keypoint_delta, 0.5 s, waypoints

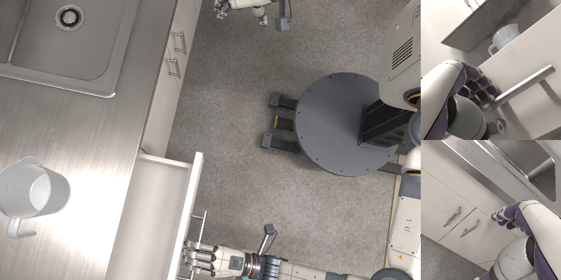R 82 893 474, 0 100 0, -98 0 21, 96, tips 15 -12 123, 21 106 124, 4 106 125, -13 107 122, -28 104 102. L -42 1047 -92, -89 42 20, 41 91 -9, 36, tips 15 -24 125, 21 -75 125, 2 -75 126, -13 -70 121, -27 -72 109. Base. Camera 1849, 0 98 18, 100 0 0

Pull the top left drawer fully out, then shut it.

R499501500500499500500499500 L376498528498497498502506497t500500500i499503501m502505500r500500500l500500500 B500500500
